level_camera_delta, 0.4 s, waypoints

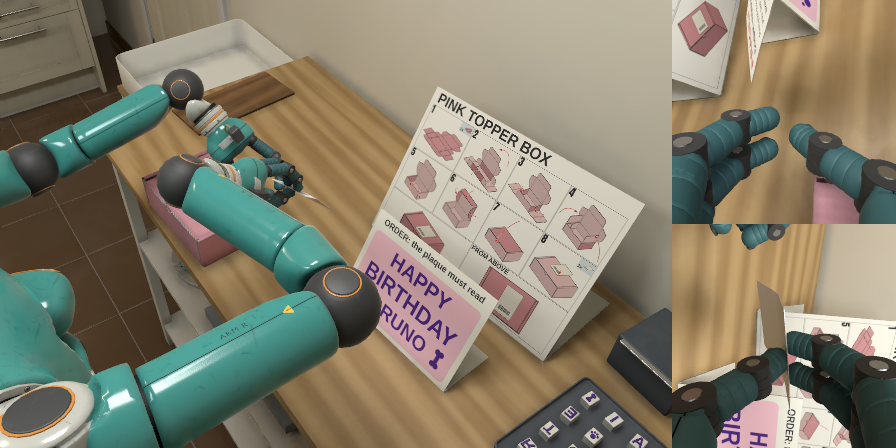R -79 712 823, 55 58 60, 36 -82 46, 0, tips 0 -5 145, 12 7 146, -12 8 146. L -119 788 917, 65 67 -35, -70 36 -62, 6, tips 0 12 146, 12 -11 147, -12 -11 147. Base. Camera 912, 0 69 72, 100 0 0

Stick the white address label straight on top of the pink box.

R500501501500500500500t500511494i500491497m500492497 L499499501500500500501t500500500i500500500m500500500 B494547481
